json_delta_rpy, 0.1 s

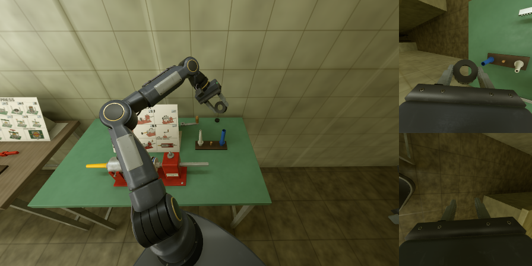R 436 -387 293, 33 -29 -90, 62 -65 44, 44. L 551 254 344, 26 -59 -77, -33 69 -64, 55. Base. Head 33 46. Camera 40 44 732, 58 37 -72, 54 -84 0

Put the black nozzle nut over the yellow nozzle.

{"right": {"position": {"x": 0.6, "y": -1.3, "z": -0.7}}, "left": {"position": {"x": 0.4, "y": -1.4, "z": 0.1}, "grip": 0.42}, "base": {"forward": -2.2, "left": 4.5, "turn_left": 0.4}}
